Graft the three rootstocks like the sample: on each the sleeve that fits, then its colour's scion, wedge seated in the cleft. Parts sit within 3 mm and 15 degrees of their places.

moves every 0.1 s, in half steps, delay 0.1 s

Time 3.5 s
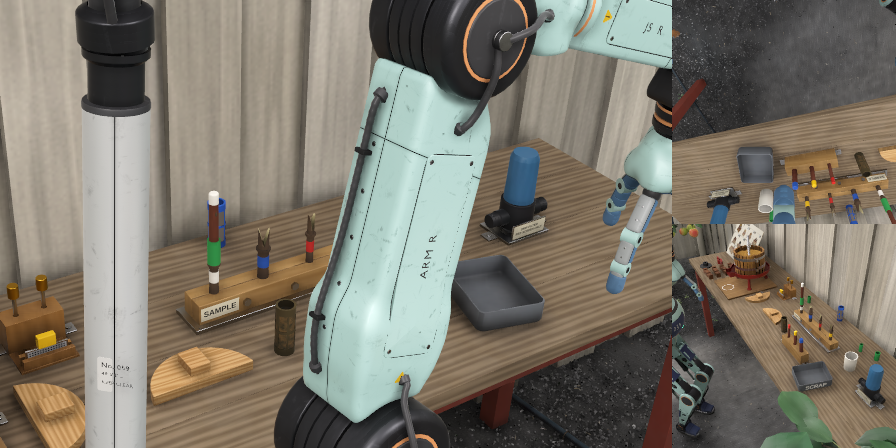C532 R597665503500600501402500517142t500418647i571541647m429541647e530584452

hold
B502499503
B507495510
B514490519
B522485529
B529481538
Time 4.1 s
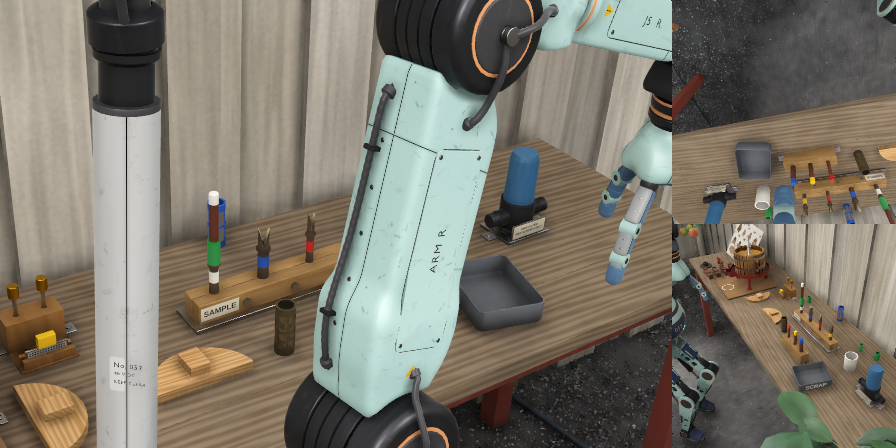C532 R598664512500600501401500512142t500418647i571541647m429541647e534584457

B535478546
B540475553
B545472560
B549469564
B551468567
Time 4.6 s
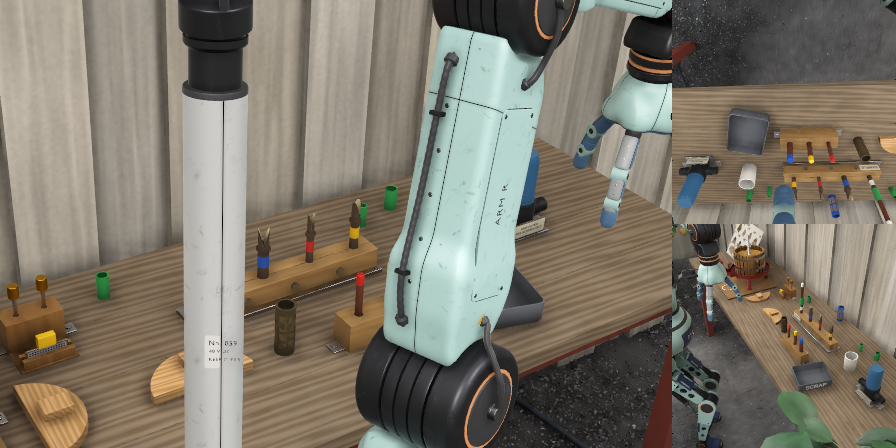C532 R598665547500600501400500491142t500418647i571541647m429541647e546584481

B554467570
B554467571
B553468571
B551469568
B550470566
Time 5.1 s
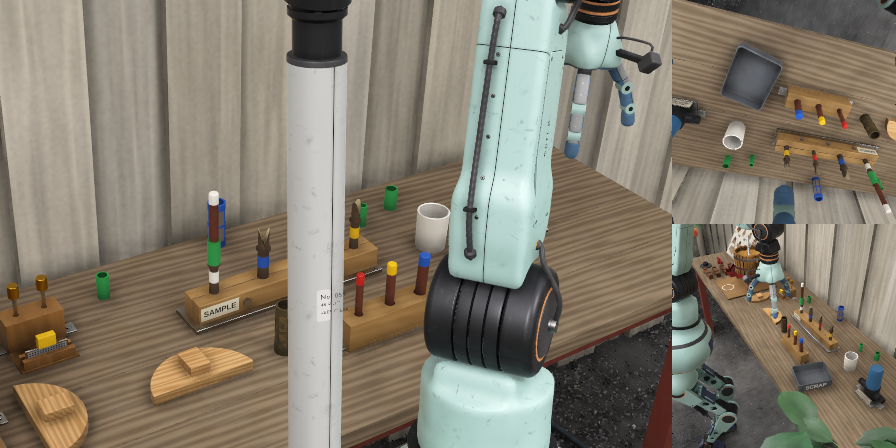C532 R587665592500600500406500465142t500418647i571541647m429541647e555584514

B546472560
B541474554
B536477548
B529481539
B523484532
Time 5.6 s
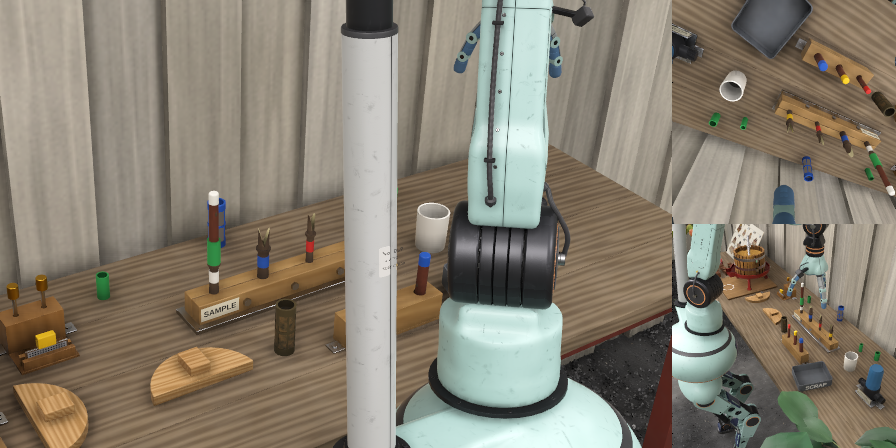C532 R571665623500600500415500447142t500418647i571541647m429541647e555584540

B517489523
B509494512
hold
hold
hold
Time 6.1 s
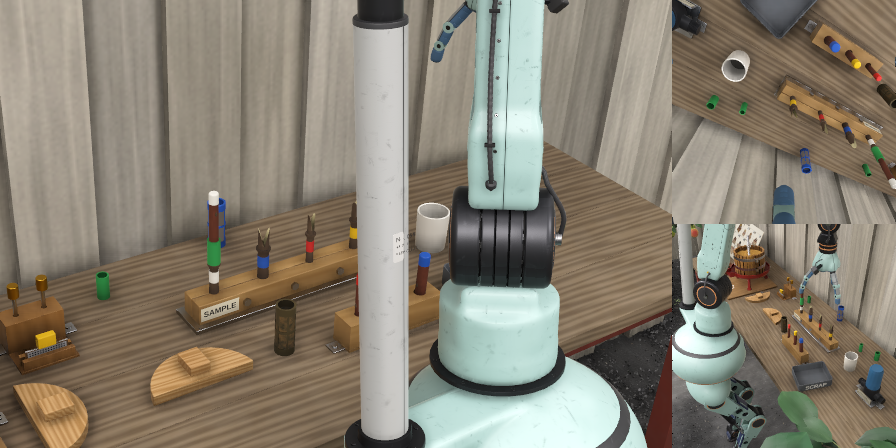C532 R567665628499600500418500443142t500418647i571541647m429541647e554584545

hold
hold
R494516515501506502500t500509500i492495500m508495500
R489534532504516502500t500512500i490494500m510494500
R484556554507524505500t500511500i490495500m509495500
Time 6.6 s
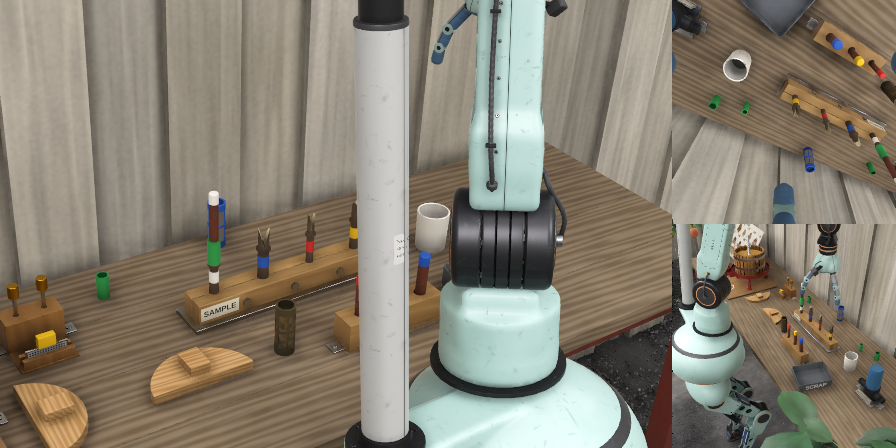C532 R565668632499600502414500448131t500426647i564537647m436537647e555585548

R478570569508528507500t500508499i491495499m509495499
R474580577509534508500t500506500i491495500m509495500
R473582578510536510500t500505500i491494500m509495500
R473584578509536511500t500506500i490494500m510494500
R474584580509536511500t500507500i490494500m510494500
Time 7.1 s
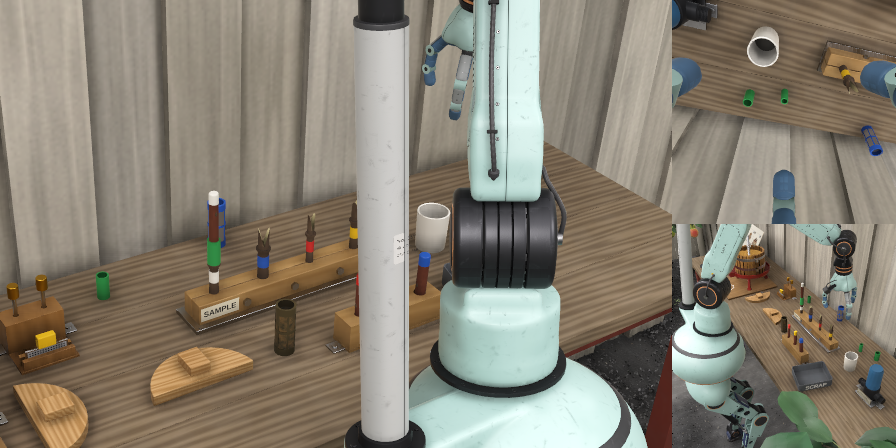C532 R559689652493599509403495477103t500437647i550529647m449529647e556593568

R472584581509536511500t500508500i490495500m510494500
R472586581509536511500t500508500i490494500m510494500
R474586580508536514500t500508500i490494500m510494500
R474586577508534514500t500508500i490494500m511494500
R472588574505524509500t500508500i490494500m510494500
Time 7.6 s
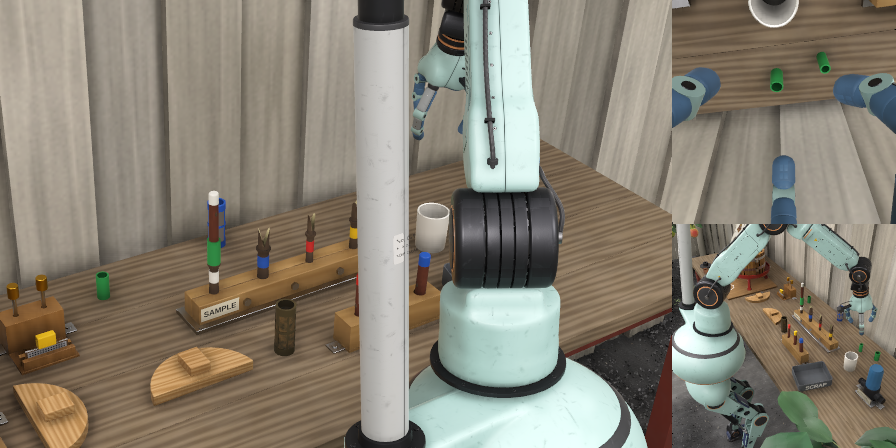C532 R551712675486597519402485510072t500449647i535520647m465520647e555608588

R471592572504512505500t500511500i495497500m505497500
R471592569502504503500t500512500i496498500m504498500
R472596564t500512500
R472594555t500503499i494497498m506497498
R474584544t500508497i487492495m513492495
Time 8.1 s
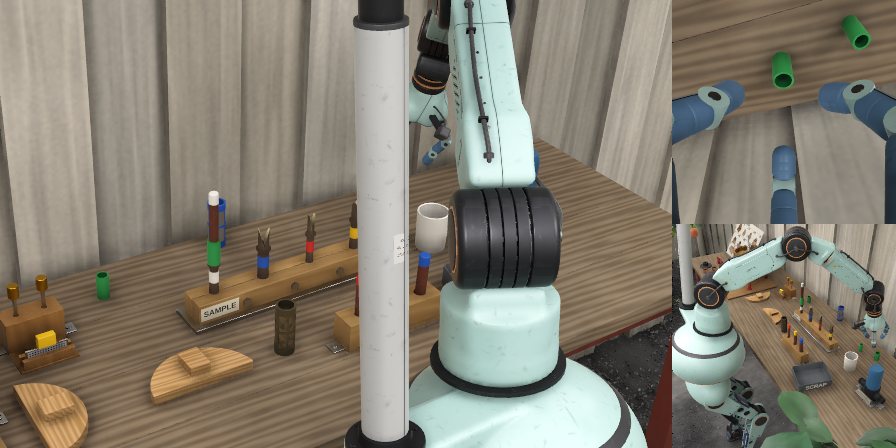C532 R544738692485597520403482515050t500465647i528516647m472516647e553633606

R479564532503500500500t500503499i497498499m503498499
R488542520t500508499i495497499m505497499
R495522509t500499502i507504503m493505503
Rm494504502
R498498501
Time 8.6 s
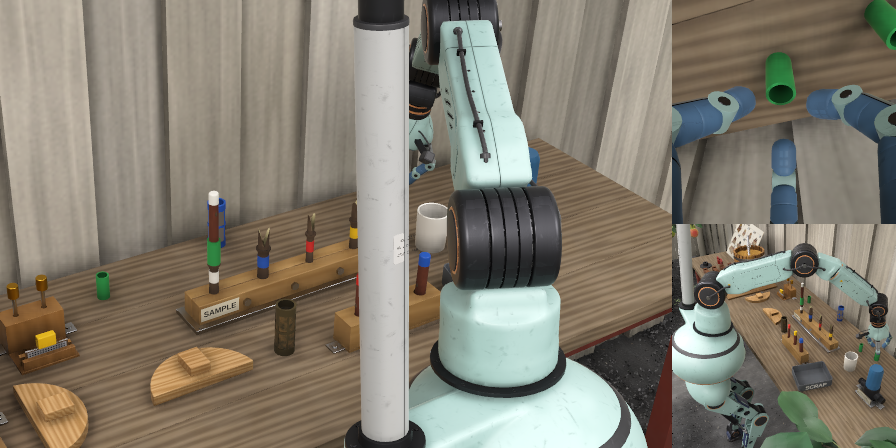C532 R540748697485597521403482515044t500468646i525514646m475515646e552644610

hold
hold
hold
R500524503t500506500i495497500m504497500
R501546504
R500552503t500506500i495497500m504497500
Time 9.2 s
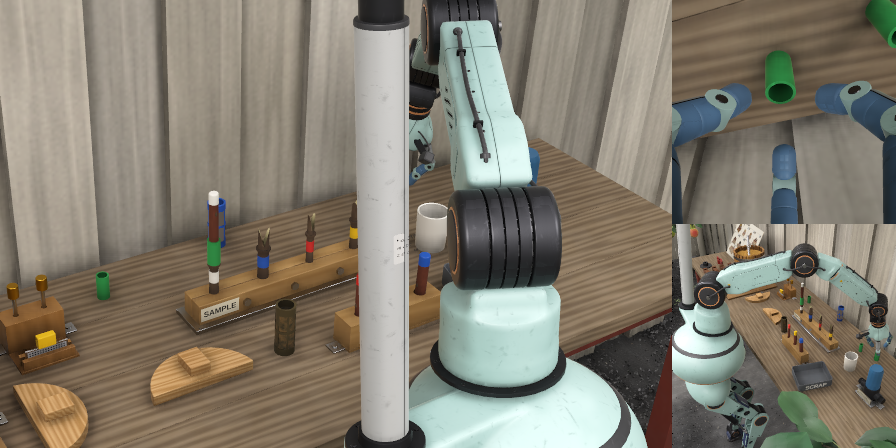C532 R540751698485597521403482515043t500470647i526515647m474515647e552647611

R500540500t500506500i495497500m504498500
R500524500t500506500i495497500m504498500
Rt500506500i495497500m504498500
Rt500506500i495497500m504498500
Rt500506500i495497500m504498500
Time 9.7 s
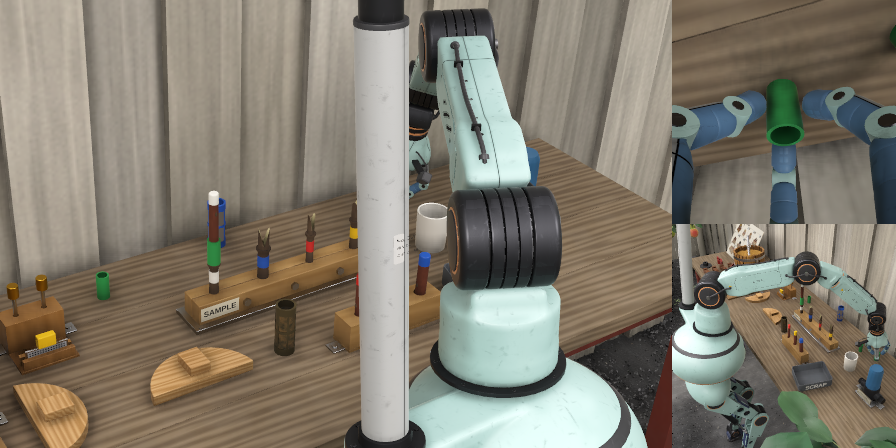C532 R540759698485597521403482515027t500480647i518510647m480512647e552651612

Rt500506500i495497500m504498500
Rt500503500i495497500m504497500
Rt500503498i495497497m504497498
Rt500507496i490494494m509494495
Rt500511494i486492491m514492492
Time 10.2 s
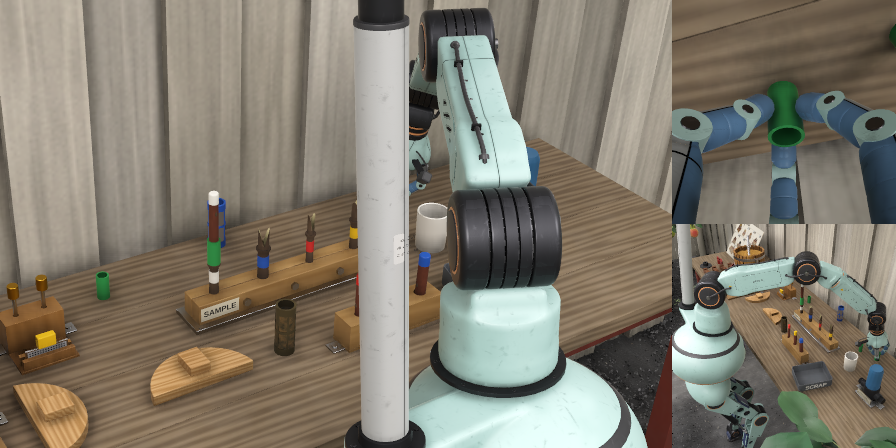C532 R540759698485597521403482515020t500483647i515508647m482510647e552651612

R500496500t500512494
R500474497
R501446494t500511495m513494494
R499416486
R493396472499502498500
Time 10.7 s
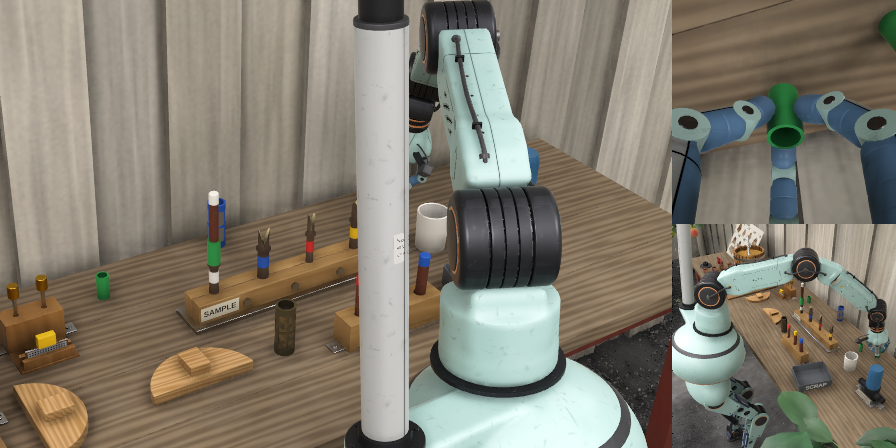C532 R540750697485597521403482515018t500485646i514508647m483510646e552642609

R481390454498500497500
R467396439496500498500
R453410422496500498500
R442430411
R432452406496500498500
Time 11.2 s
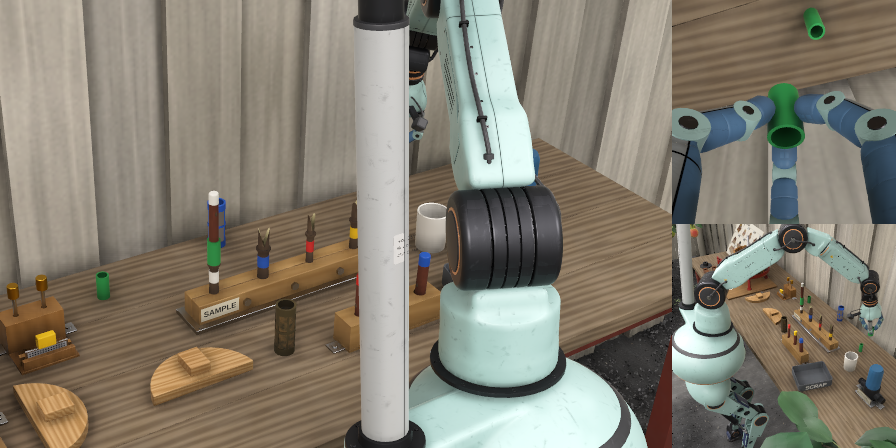C532 R532723681487597520403484515018t500485646i514508647m484510646e546615593

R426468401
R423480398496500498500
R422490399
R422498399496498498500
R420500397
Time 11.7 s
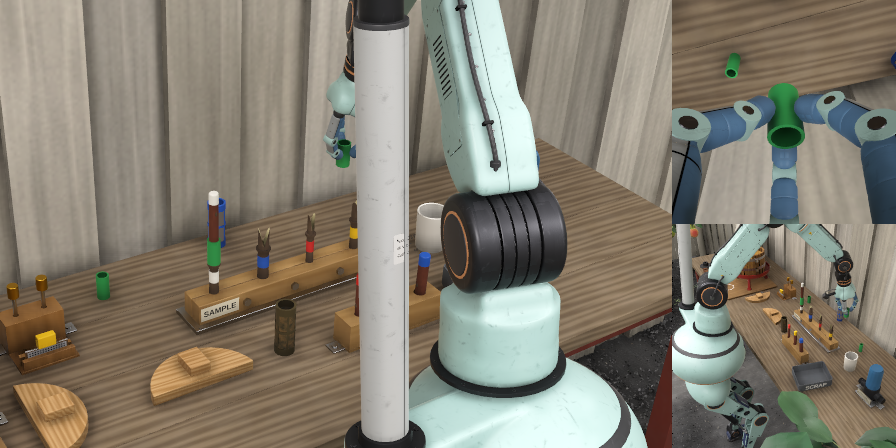C532 R512717653488598518402485516018t500485646i514508646m484510646e538601576

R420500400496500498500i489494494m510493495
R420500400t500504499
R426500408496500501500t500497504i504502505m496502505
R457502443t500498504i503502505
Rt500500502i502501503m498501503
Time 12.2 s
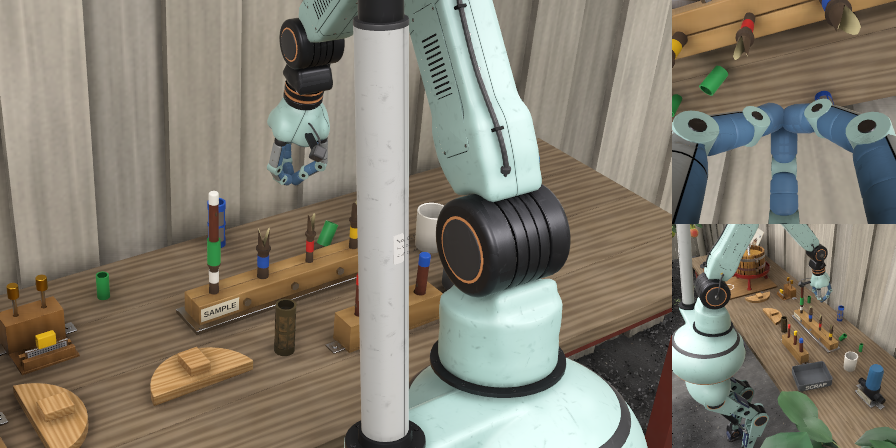C532 R491717627490598516402487516003t500491645i507504645m491505645e532596564

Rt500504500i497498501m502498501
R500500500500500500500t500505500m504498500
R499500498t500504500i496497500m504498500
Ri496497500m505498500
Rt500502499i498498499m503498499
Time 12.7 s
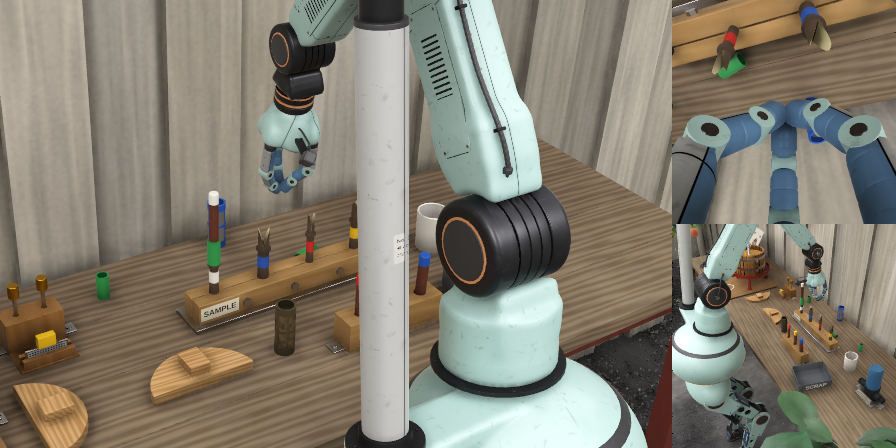C532 R491717626489598516402487516000t500493647i507505648m492505647e532596564

Rt500506497i493496496m505497497
Rm505497496 B500497500
Ri493496496m505497497 B500491500
B500483500
B500476500
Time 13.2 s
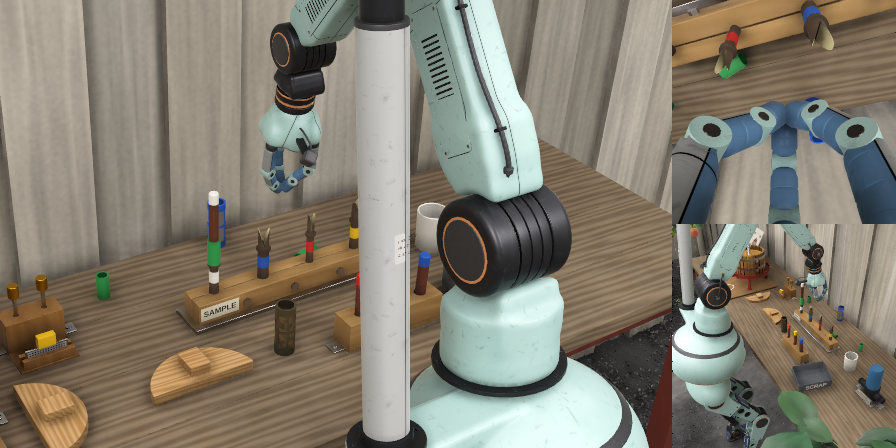C532 R493717627490598516402487516000t500494647i506504648m493505647e535596566

B500471500
Ri494496496 B500469500
B500470500
Rt500505497 B500474500
B500481500
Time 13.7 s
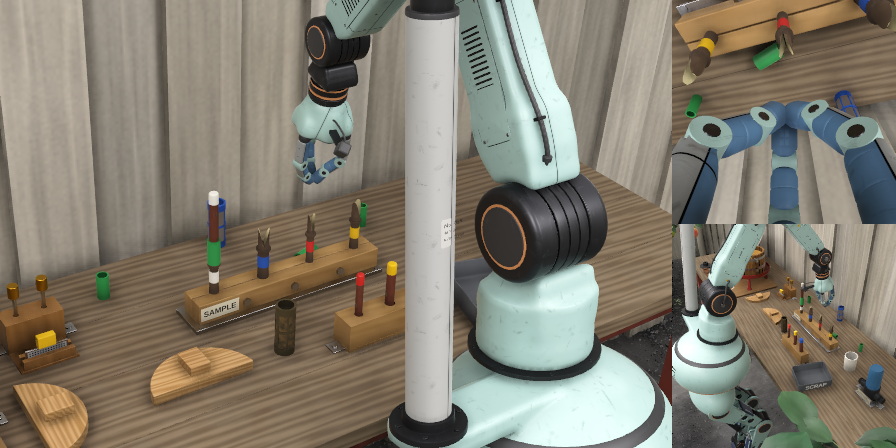C532 R506717636489598515402487516000t500494647i506505647m493505647e548596575

Rt500504498 B500488500
Ri495497497
Rt500504498
hold
hold
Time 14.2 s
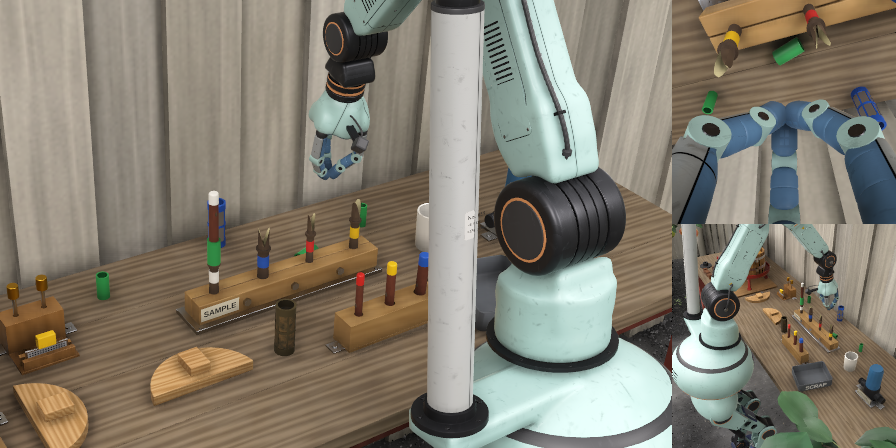C532 R509717639489598516402487516000t500494647i506505647m493505647e550596577

hold
hold
hold
R500502503498504501500
R502510512488522507500t500500498i498499498m502498498
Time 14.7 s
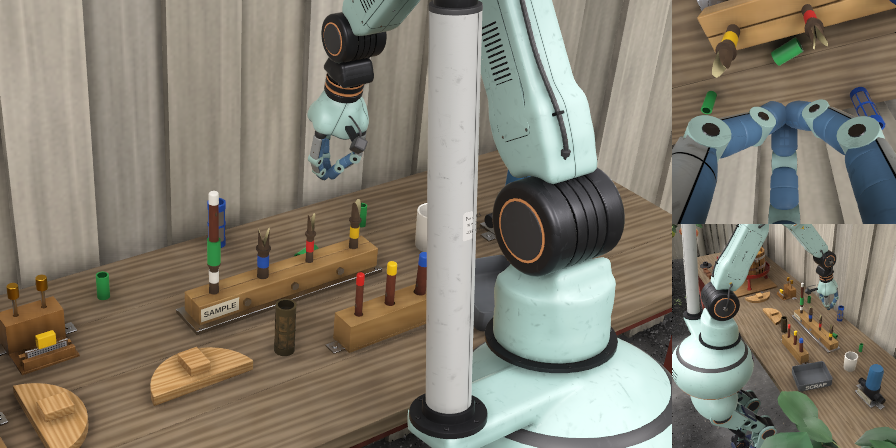C532 R509717639489598515402487517000t500494647i506505647m493505647e550596577

R503520523477540513500t500489500i508505500m493504500
R502526532468548515500t500481500i518511500m484509500
R502526532467550513500t500477500i520511500m482511500
R504524530468550511500
R504526530466552509500t500493500i507504500m493504500
